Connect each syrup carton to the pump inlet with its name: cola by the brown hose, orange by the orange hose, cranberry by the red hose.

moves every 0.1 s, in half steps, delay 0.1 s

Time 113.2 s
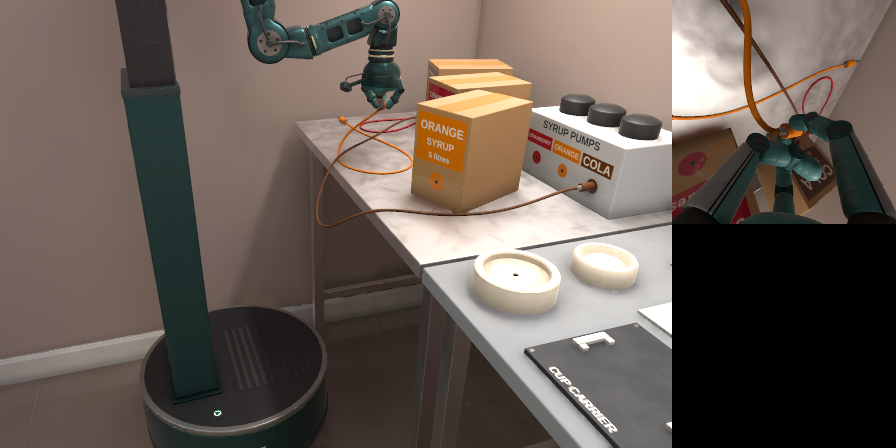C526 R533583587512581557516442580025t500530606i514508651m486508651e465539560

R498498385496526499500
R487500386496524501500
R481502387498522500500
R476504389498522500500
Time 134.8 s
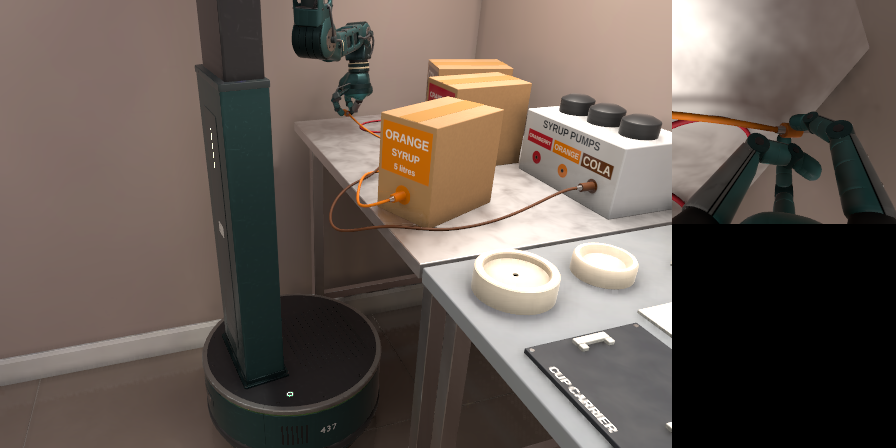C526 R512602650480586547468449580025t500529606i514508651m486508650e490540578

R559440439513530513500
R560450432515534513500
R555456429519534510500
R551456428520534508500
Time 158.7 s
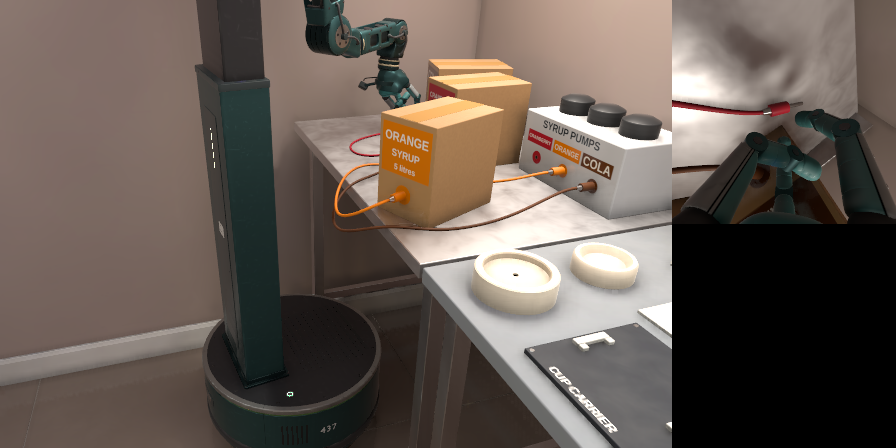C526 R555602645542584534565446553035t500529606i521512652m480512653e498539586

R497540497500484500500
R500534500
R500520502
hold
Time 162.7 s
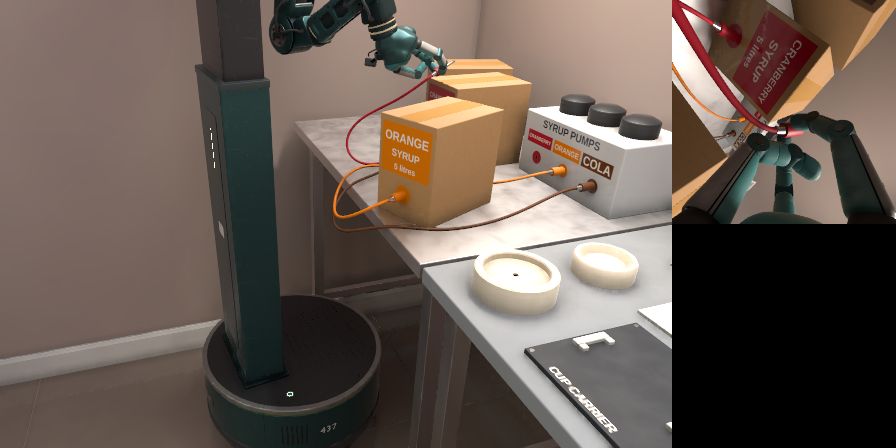C526 R560555554582553524547416526025t500529606i515509651m487507650e476538587

R592504439497520505500
R601508451499512504500
R602514455499506506500
R600522454496498509500
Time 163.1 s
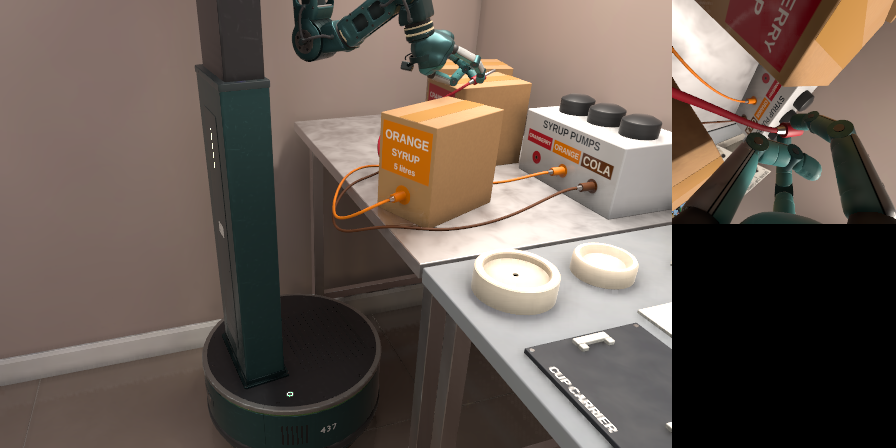C526 R580557542582556513553418521025t500529606i515509651m487507650e491540574

R591532452492490516500
R572538458489486523500
R555540471489488531500
R537544489490492535500
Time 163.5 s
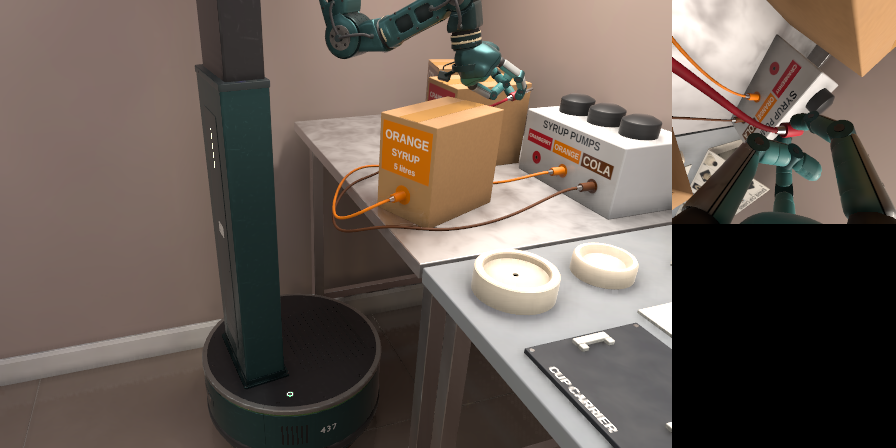C526 R597564532573567515561427529025t500529606i515509651m487507650e510536562

R525550502492494537500
R513566513504496534500
R507582519515500529500
R501592520524506521500
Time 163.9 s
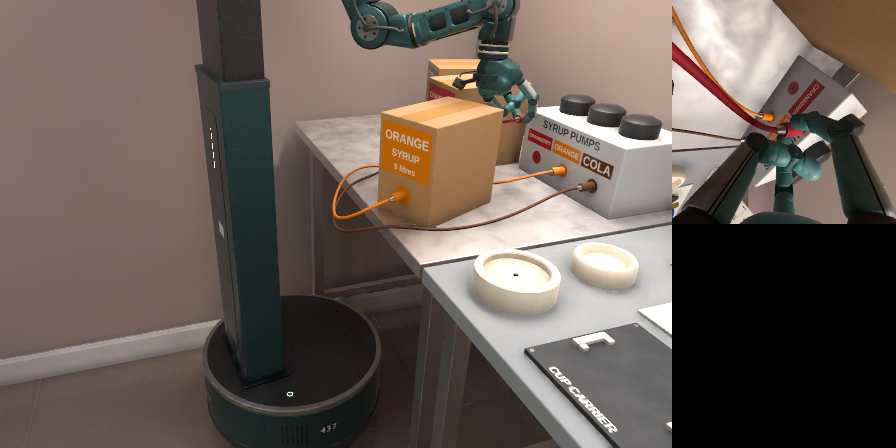C526 R601577534554583517576444533025t500529606i515509651m487507650e524531558

R498592519528510514500
R498586517525510509500
R497574513517510504500
R498544509508506500500
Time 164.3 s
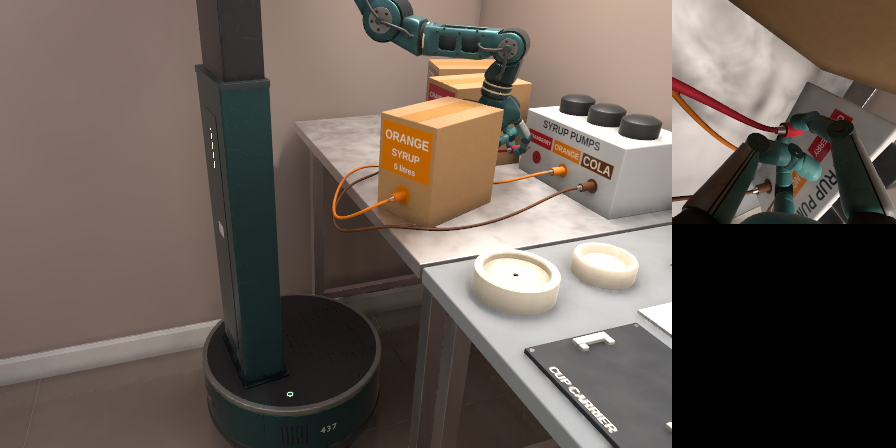C526 R601596538547583529583447519025t500529606i515509651m487507650e530526554

hold
R500500500500500500500
hold
hold
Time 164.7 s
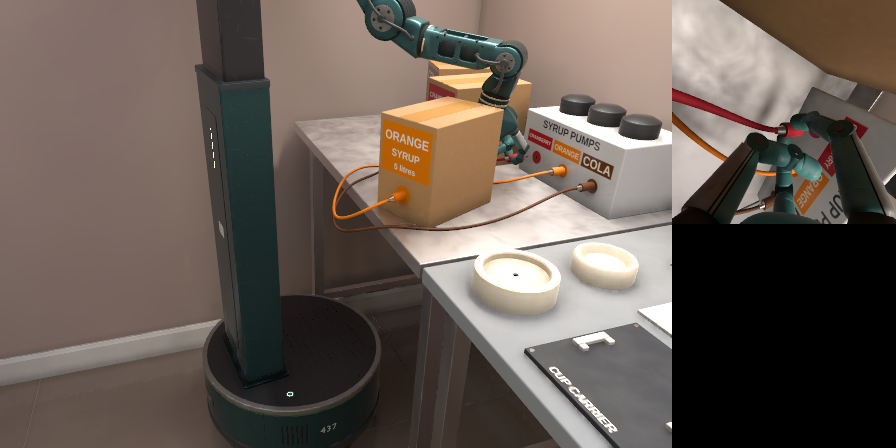C526 R601599538548583530583447516025t500529606i515509651m487507650e531525553

R514504507500506498500
R528508512501512496500
R531506511501510498500
R527502508
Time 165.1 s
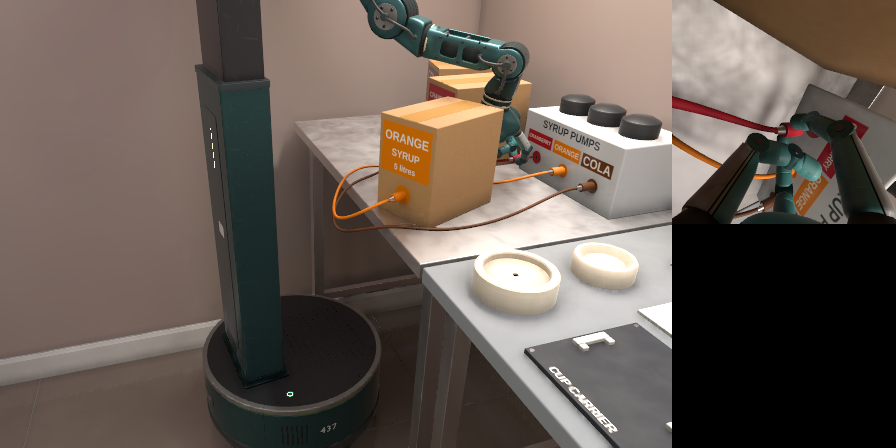C526 R604600540550582528583445511025t500529606i515509651m487507650e533525553

R529500508
R529500510
R520498506
hold
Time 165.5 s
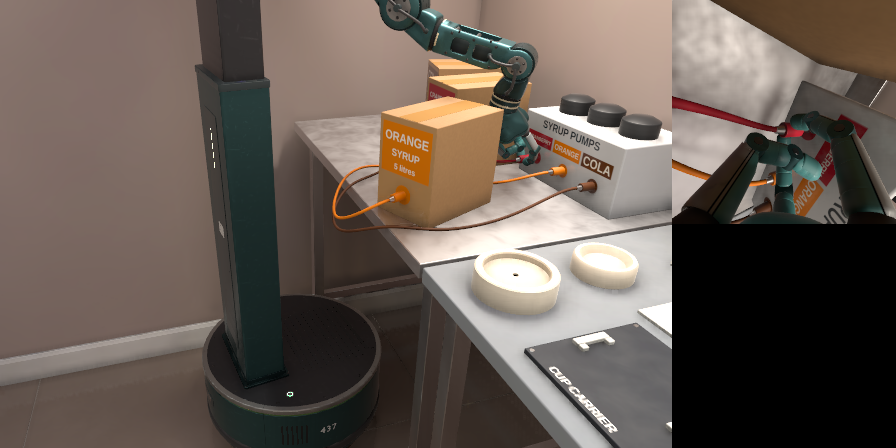C526 R609601541550582528583446510024t500529606i515509651m488507650e539520552

hold
hold
R504500501
R507500503
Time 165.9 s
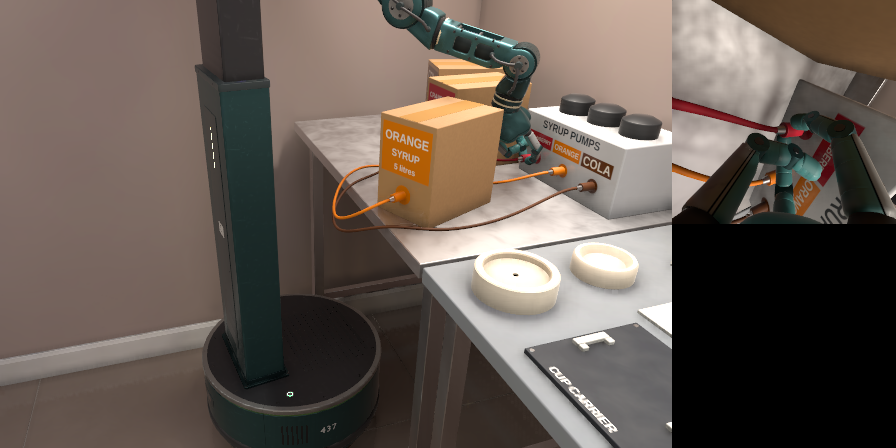C526 R610601541550582528583446510025t500529606i515509651m488507650e540519552

R518500506
R531500509
R538498512
R540496511
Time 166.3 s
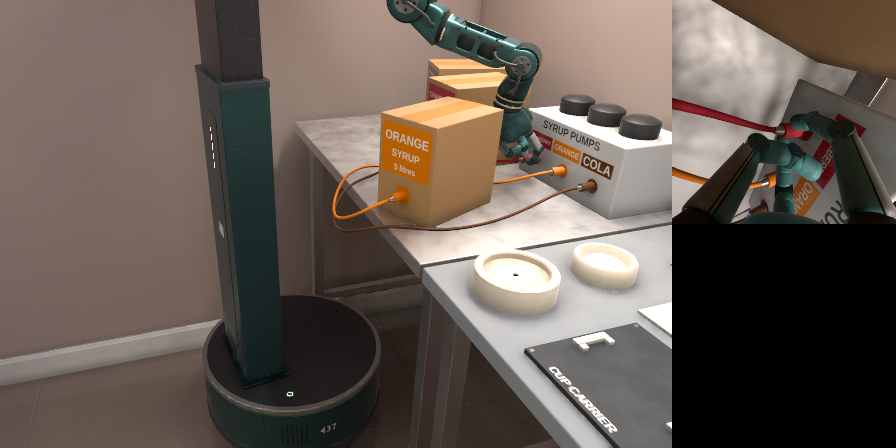C526 R611601542549582528584446510024t500529606i515508650m487507649e543516552

R539496509
R526500506
R509498502
R498498499499502496500
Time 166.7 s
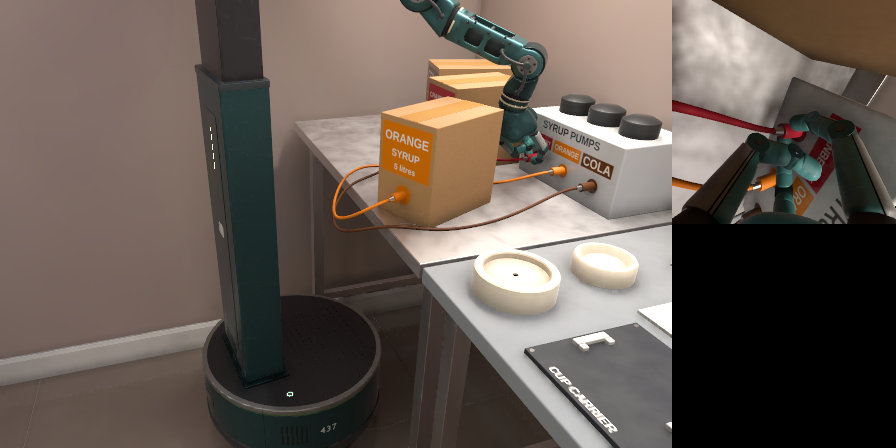C526 R613601543549582528584446511024t500529606i514508649m487507649e548511550

R498498499
hold
hold
hold
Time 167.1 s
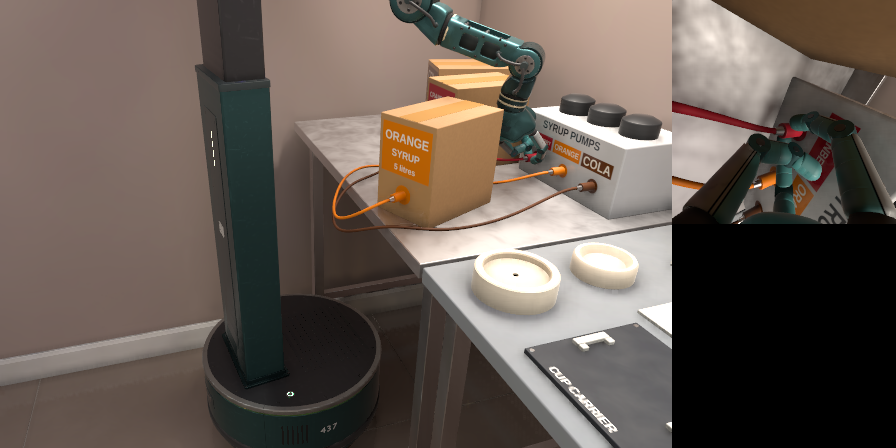C526 R613601542551582527583445510024t500529606i515508650m487508650e543516552

Ri510506500m490506499
Ri510506498m490506498
hold
Ri506504500m493504501
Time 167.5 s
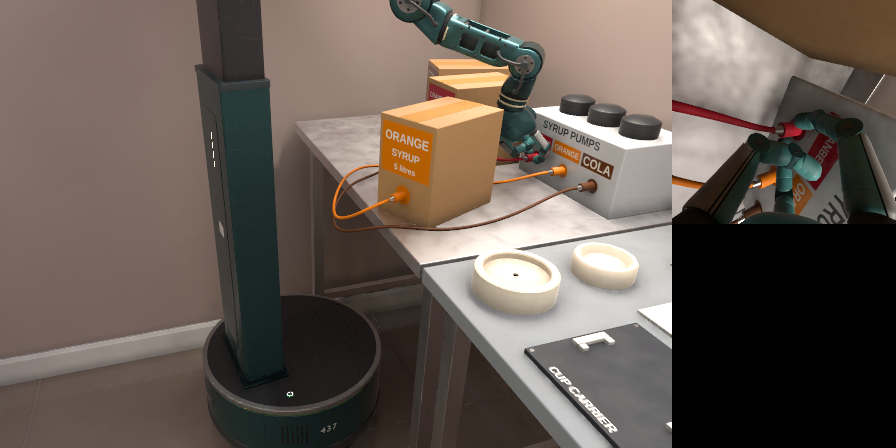C526 R613600542551582527583445510035t500529606i521512648m480512648e543516552

Ri500500503m499501503
Ri493496503m502499503
Ri491495502
Ri497498502m503498501
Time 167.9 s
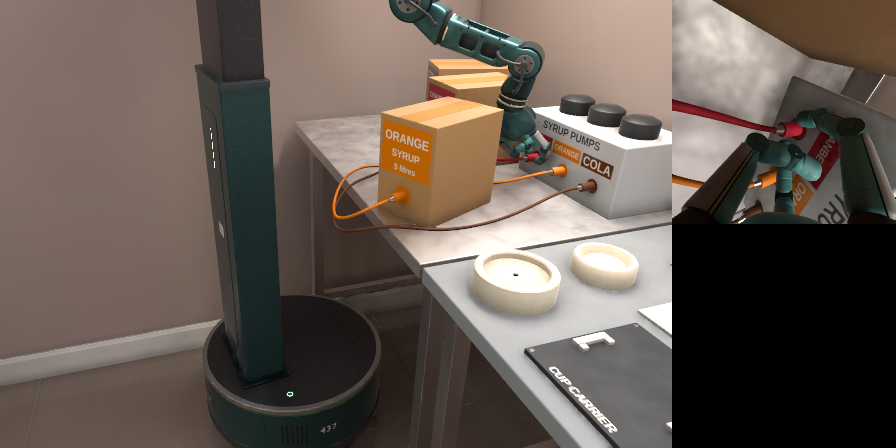C526 R613600542551582527583445510037t500529606i521512651m477513651e543516552

Rm502499501
Ri502501501
Ri502501500
hold
R498496500
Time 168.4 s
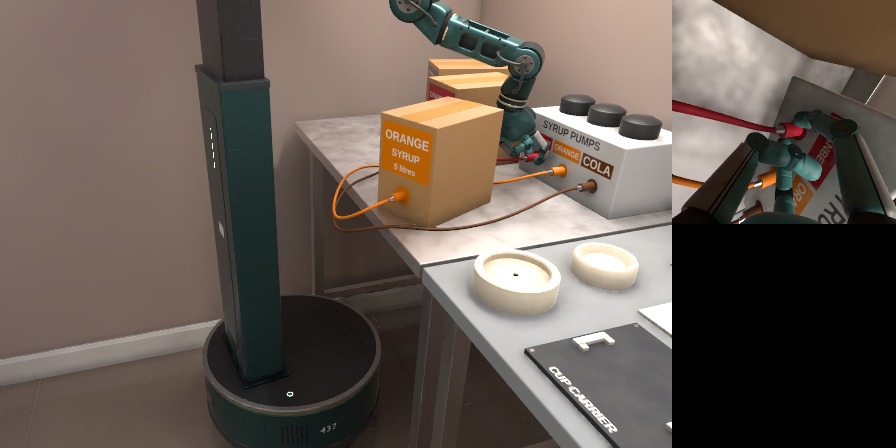C526 R613601542551582527583445510034t500529606i520511652m480512652e543516552

R493476496m500500501
R485452489500498500500
R480436478
R481432465500494502500
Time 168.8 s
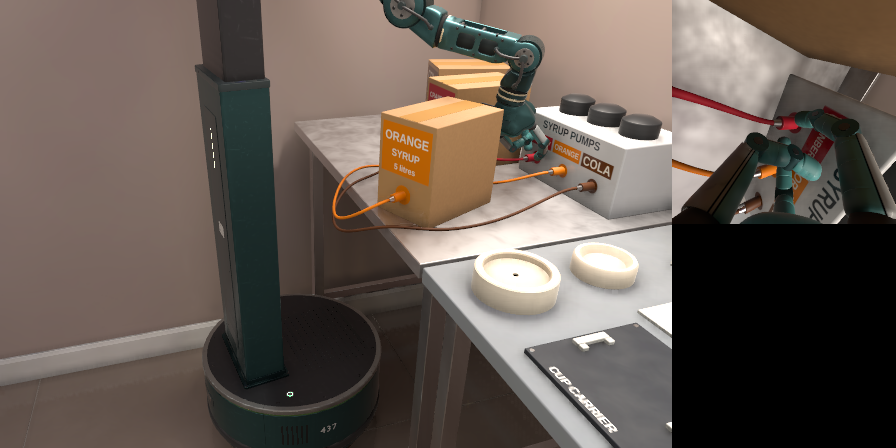C526 R612596541551582527583445510035t500529606i521512652m479512653e539520553

R498432441499490502500
R516434420499486502500
R526436410499484502500
R524436410500484502500
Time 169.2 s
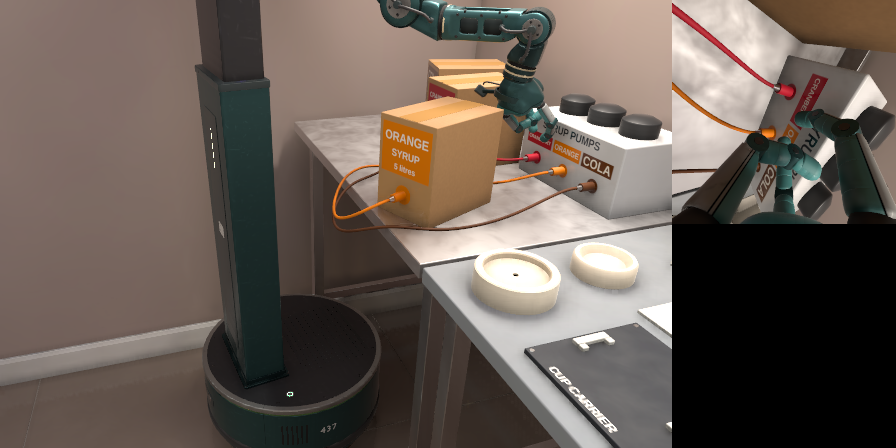C526 R611582530548583530583446516035t500529606i521512652m480512653e540517547

R511432415501488494500
R496426423500490482500
R482422432500490475500
R474420440499488471500
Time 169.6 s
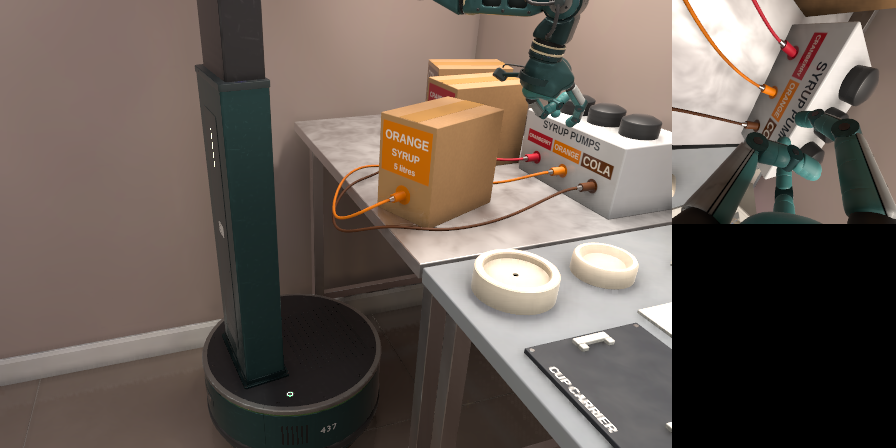C526 R614568512549580535578442524035t500529606i521512652m480512653e546504535

R470416441499488469500
R468416442499488469500
R465416447500488473500
R465422457501488477500
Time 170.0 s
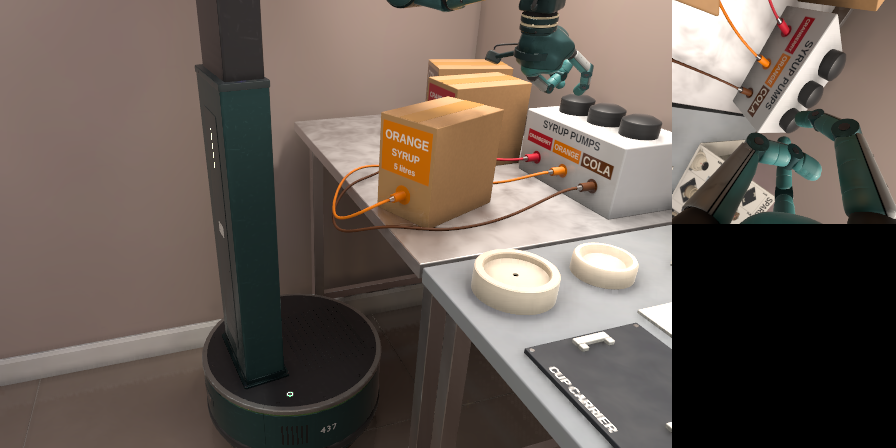C526 R608550500561569539562428530035t500529606i521512652m480512653e537508528

R478450475501492485500
hold
R500498502500500498500
hold
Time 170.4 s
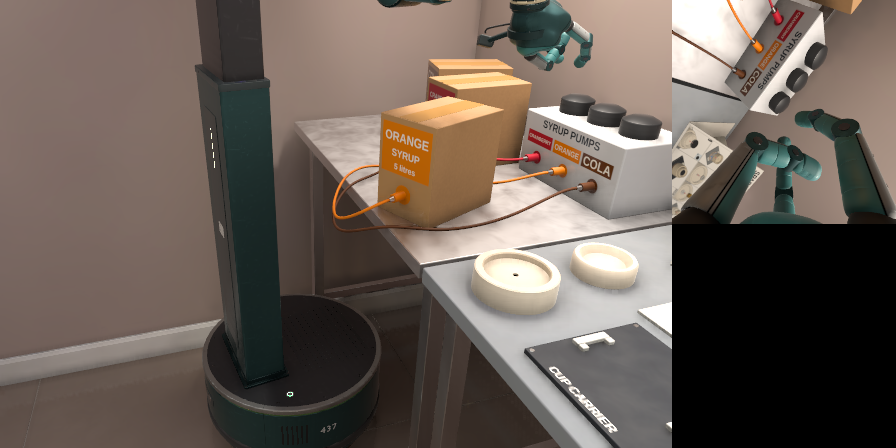C526 R603539494566562543552421533035t500529606i521512652m480512653e533507524

hold
hold
hold
hold
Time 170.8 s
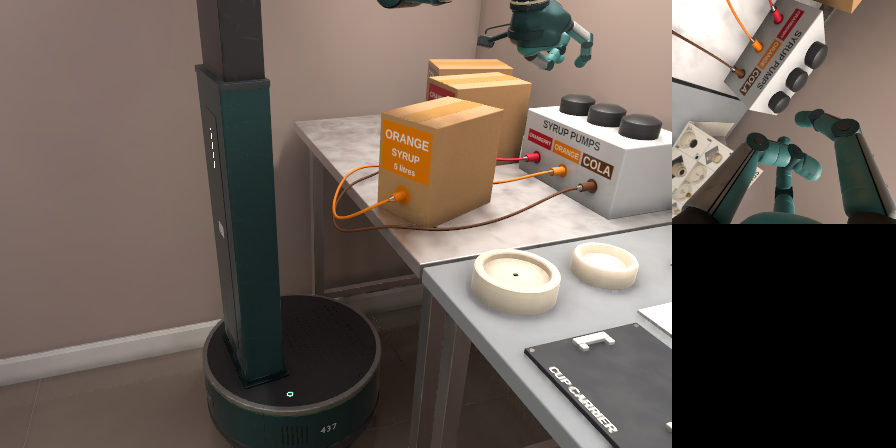C526 R604539494567562542552421533035t500529606i521512652m480512653e533507524

hold
hold
hold
hold
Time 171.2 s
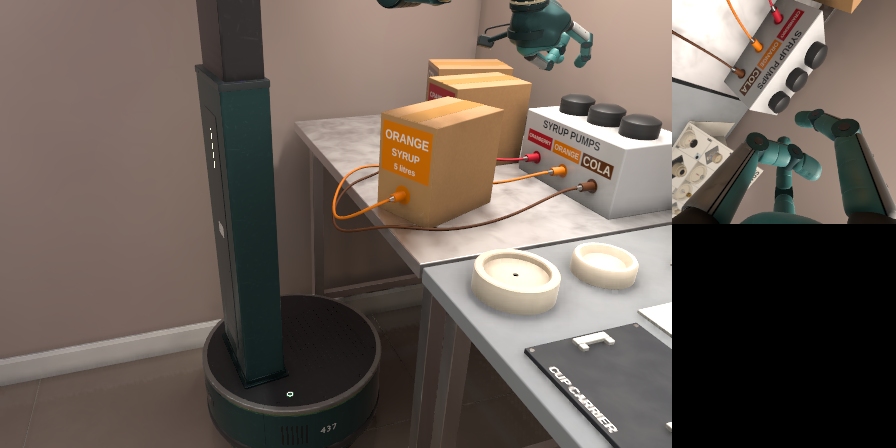C526 R603539494567562542552421533035t500529606i521512652m480512653e533507524

hold
hold
hold
hold
hold
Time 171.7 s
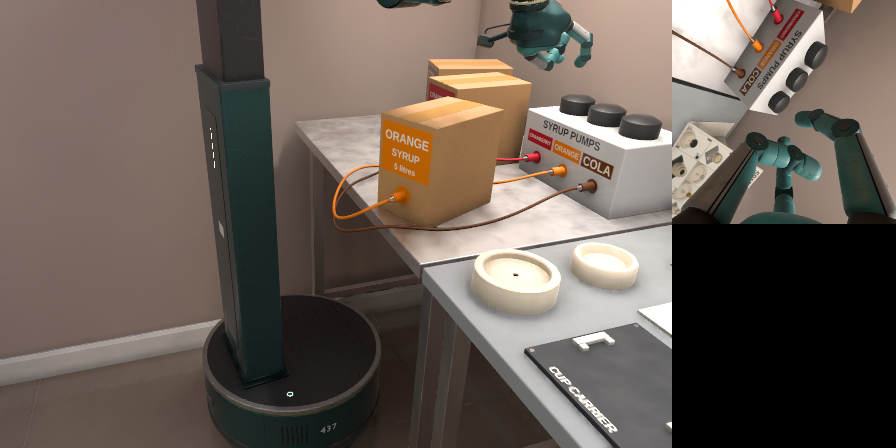C526 R603539494567562542552421533035t500529606i521512652m480512653e533507524

done
